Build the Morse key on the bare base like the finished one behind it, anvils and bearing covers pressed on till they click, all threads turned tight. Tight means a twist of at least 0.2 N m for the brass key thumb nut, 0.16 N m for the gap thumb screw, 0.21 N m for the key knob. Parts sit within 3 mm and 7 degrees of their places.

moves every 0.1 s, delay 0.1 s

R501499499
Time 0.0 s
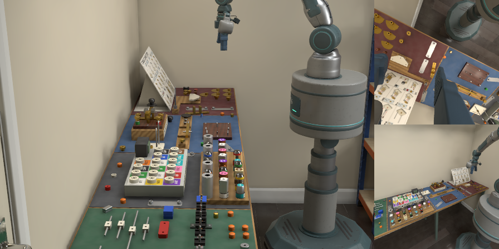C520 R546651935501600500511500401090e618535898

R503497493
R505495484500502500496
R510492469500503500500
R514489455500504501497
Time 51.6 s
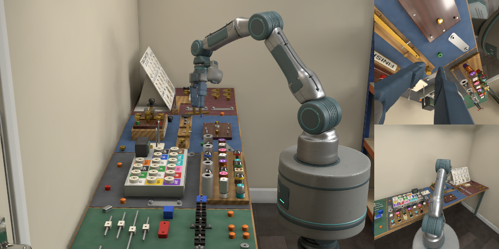C520 R510694822495592460557470424025e575596783

R465499445501504502500
R465498445501505502500
R465498446501505502500
R465498446501505502500
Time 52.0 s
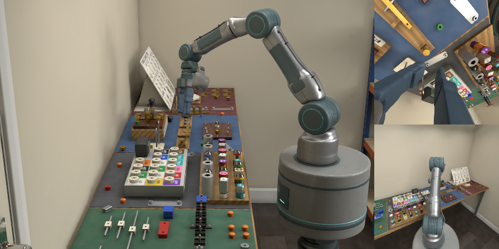C520 R494694799491592463553473419025e571593772

R465499446500505501503
R464499446500505501500
R464499446501505502500
R465499445501504502500
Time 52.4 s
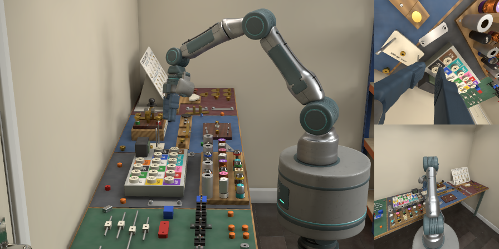C520 R479694777487593465547474415028e565593762

R465498446501504501500
R464498446501505501500
R464498446501505502500
R465499446501505502500
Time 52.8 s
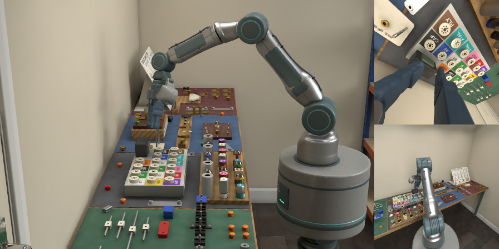C520 R463694754485594468541477412028e558596752

R465499446501505501500
R465499446501505501500
R464498446501504502500
R464498446501504502500
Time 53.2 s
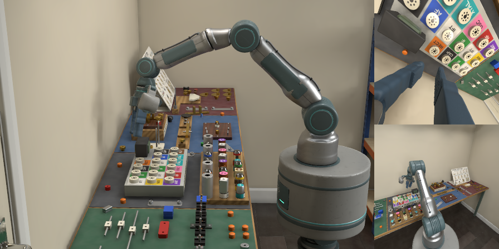C520 R448694732482594472535479409028e549603742

R465500446501505501500
R465504447501505501500
R469516452500504502500
R475533461500503502500
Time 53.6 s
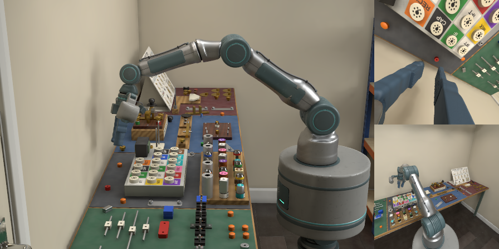C520 R432695709479595475529482406028e538617731

R483545474500502501500
R491548488
R498541498
R501528501
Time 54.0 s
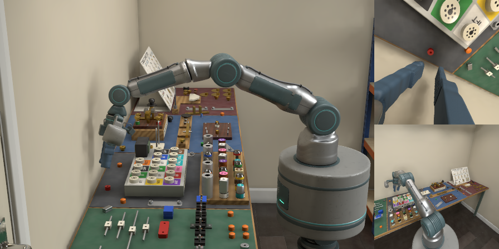C520 R426712700479595476527482405028e532628727

R501514501
R501506501
hold
hold
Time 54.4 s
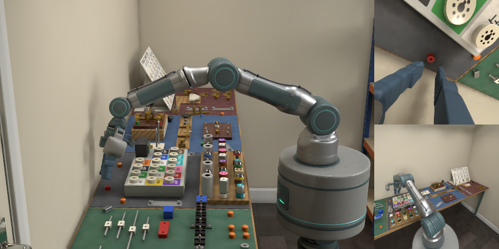C520 R426720700478594476527482405028e531630727

hold
hold
R501498501
R502498502
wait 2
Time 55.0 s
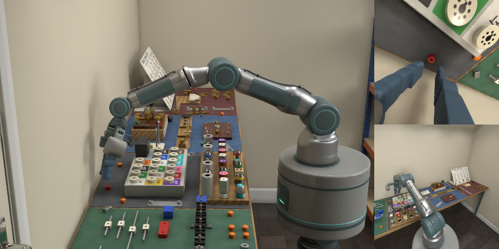C520 R426720700478594476527482405028e531630727

hold
R500505499500501500500
R499512499
R499518498
R500518499
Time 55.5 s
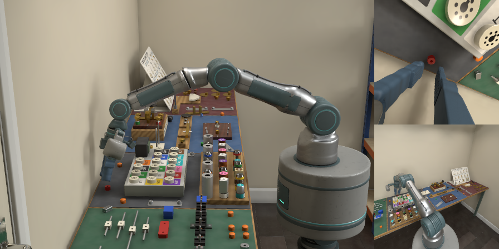C520 R426723700478594476526482405028e530632727

R501516500
R501512500500500500496
R500506501
R500502502
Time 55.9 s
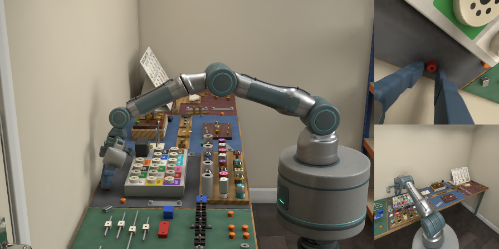C520 R425730700478595476526482405028e529636726

hold
hold
R501499501500500501490
hold
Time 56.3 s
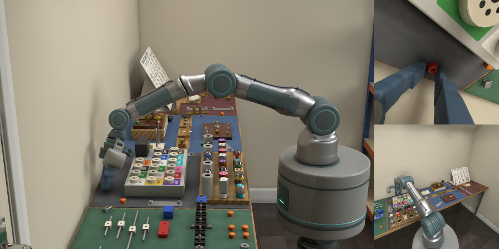C520 R425731700478594476526482405020e529636726

hold
hold
R501499500500500500494
hold
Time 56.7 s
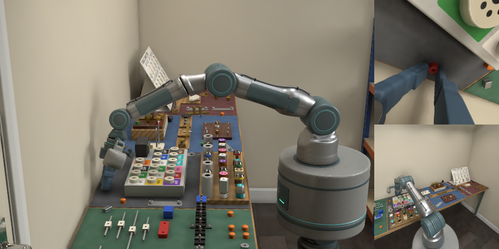C520 R425731700477594476526482405018e529636726

hold
hold
R502489500
R502476500
R502458500
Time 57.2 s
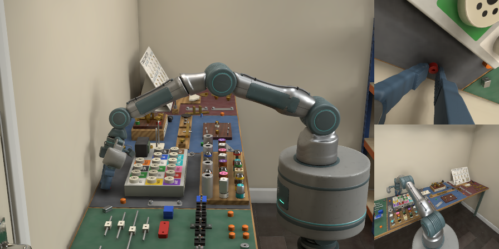C520 R425727700477594476526482405018e530633727

R501445500
R502437502
R505436505
R515442515
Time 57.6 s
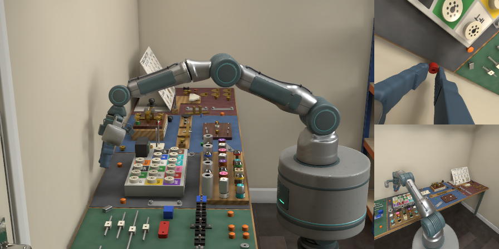C520 R425703701477594476526482405018e534624727

R526452527
R536471540499501499500
R542489546500501499500
R543501549
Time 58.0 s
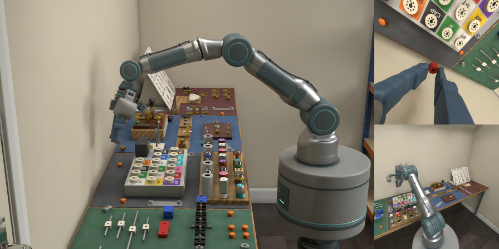C520 R439690716477594475525481405018e547606735

R544502549501501500500
R544503549
R545503549500501499500
R544503549
